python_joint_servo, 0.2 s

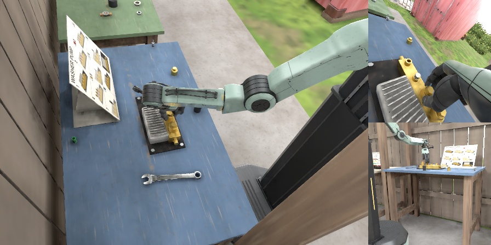R joints 20 33 53 -29 -109 127, 542 -283 931, 1 -1 -100, -87 -49 0, 25, tips 19 34 148, 31 78 150, 7 77 149, -13 52 68. Torso joints 822. Base. Camera 788 372 1817, -26 -54 -80, -95 30 11
arm.servo_j([0.348, 0.582, 0.928, -0.514, -1.911, 2.211])
arm.gripper.move(0.025)
arm.move_thumb(0.019, 0.034, 0.148)
arm.move_index(0.031, 0.078, 0.150)
arm.move_middle(0.007, 0.077, 0.149)
arm.move_ring(-0.013, 0.052, 0.068)
torso.move(0.822)
base.move(0.000, 0.000, 0.000)

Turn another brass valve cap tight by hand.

arm.servo_j([0.383, 0.701, 0.712, -0.395, -1.932, 2.469])
arm.gripper.move(0.010)
arm.move_thumb(0.021, 0.043, 0.147)
arm.move_index(0.030, 0.072, 0.148)
arm.move_middle(0.007, 0.073, 0.148)
base.move(0.000, 0.000, -0.001)
